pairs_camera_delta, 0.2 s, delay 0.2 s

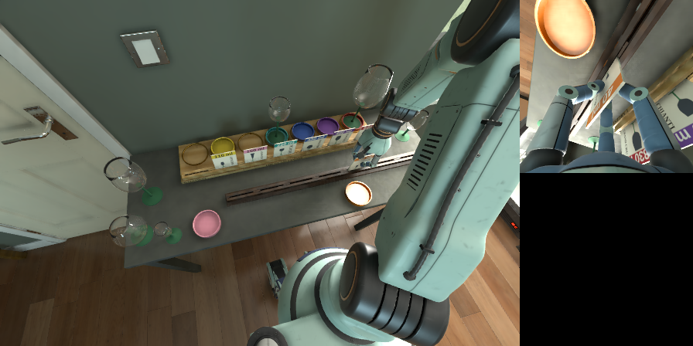R 368 -44 755, 2 53 85, -24 -82 52, 1, tips 0 -11 147, 6 4 147, -5 3 147. Base. Head -14 62. Camera 717, 0 -47 -88

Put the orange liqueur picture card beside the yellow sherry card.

position x=+0 y=-1 z=-2 grip=+45 thumb thumb_x=+0 thumb_y=+33 thumb_z=-25 index index_x=-37 index_y=-21 index_z=-40 middle middle_x=+37 middle_y=-21 middle_z=-41 | base forward=+0 left=+0 turn_left=+0.0 | head pan=+0.1 tilt=+0.0
